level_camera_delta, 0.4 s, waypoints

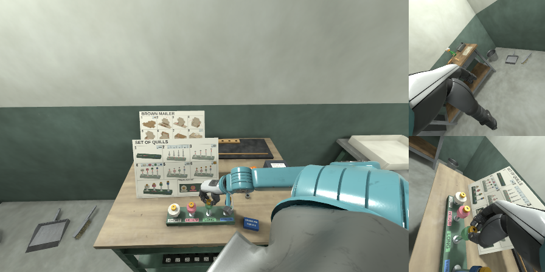R 20 584 344, -1 100 -1, -82 0 57, 12, tips 15 34 123, 24 62 125, 6 61 124. L -540 310 -206, -1 100 1, 97 1 -25, 96, tips 15 12 123, 21 -106 124, 4 -106 125. Base. Head -46 36. Camera 1541, 0 59 81, 100 0 0

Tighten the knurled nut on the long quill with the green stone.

R501500501500601499488t502513496i498491497m500493497 L500500499 B500500500 E501500
